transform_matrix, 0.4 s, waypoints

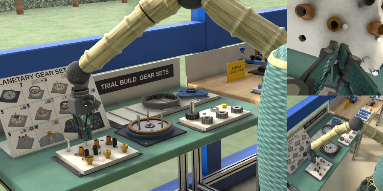R 837 93 62, 0 0 -100, 21 98 0, 5. Camera -224 1076 615, 59 -75 -28, -79 -61 -6
matrix: -0.977 0.214 -0.002 0.837 0.214 0.977 -0.002 0.093 0.002 -0.002 -1.000 0.062; gripper: 0.005

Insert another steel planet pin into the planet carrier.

matrix: -0.977 0.215 -0.001 0.837 0.215 0.977 -0.001 0.093 0.001 -0.001 -1.000 0.068; gripper: 0.000
